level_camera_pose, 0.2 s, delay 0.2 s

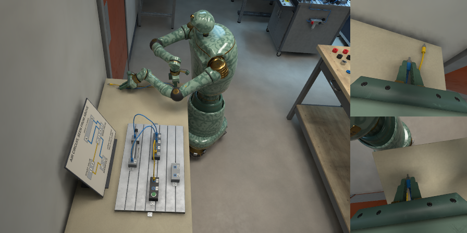R 104 1281 1451, 10 100 0, 9 -1 -100, 12. L -280 1309 1437, -81 57 -8, -10 0 100, 11. Base. Camera 1324, 6 74 67, 100 -8 0
R526820613510600500509499400012 L430827609419557492490500600011 B500500500

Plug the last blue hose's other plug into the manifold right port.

R526820612508600499511498401000 L430822609425566492488498599000
